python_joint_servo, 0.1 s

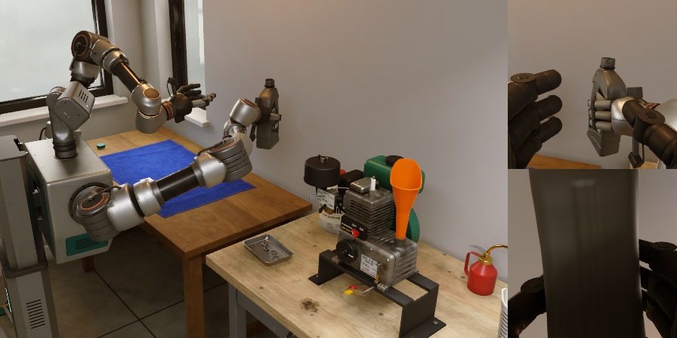R joints 110 17 -105 85 51 -29 -25, 789 71 435, 74 58 -35, -61 79 0, 52, tips 0 -34 144, 23 36 147, 0 36 146, -23 37 146. L joints 157 4 -112 113 -120 96 26, 527 52 559, 95 27 13, 28 -96 1, 51, tips 0 35 145, 23 -34 146, 0 -34 146, -23 -34 146. Torso joints 608. Base. Camera -234 -1576 1060, 46 79 -40, 86 -51 0
right.servo_j([1.927, 0.293, -1.826, 1.483, 0.890, -0.513, -0.430])
right.gripper.move(0.052)
right.move_thumb(0.000, -0.034, 0.144)
right.move_index(0.023, 0.036, 0.147)
right.move_middle(0.000, 0.036, 0.146)
right.move_ring(-0.023, 0.037, 0.146)
left.servo_j([2.748, 0.069, -1.961, 1.971, -2.097, 1.681, 0.455])
left.gripper.move(0.051)
left.move_thumb(0.000, 0.035, 0.145)
left.move_index(0.023, -0.034, 0.146)
left.move_middle(0.000, -0.034, 0.146)
left.move_ring(-0.023, -0.034, 0.146)
torso.move(0.608)
base.move(0.000, 0.000, 0.000)

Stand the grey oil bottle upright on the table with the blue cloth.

right.servo_j([1.820, 0.278, -1.801, 1.481, 0.756, -0.489, -0.393])
right.gripper.move(0.038)
right.move_thumb(0.000, -0.007, 0.136)
right.move_index(0.023, 0.020, 0.144)
right.move_middle(0.000, 0.020, 0.143)
right.move_ring(-0.023, 0.022, 0.144)
left.servo_j([2.750, 0.069, -1.960, 1.973, -2.096, 1.683, 0.456])
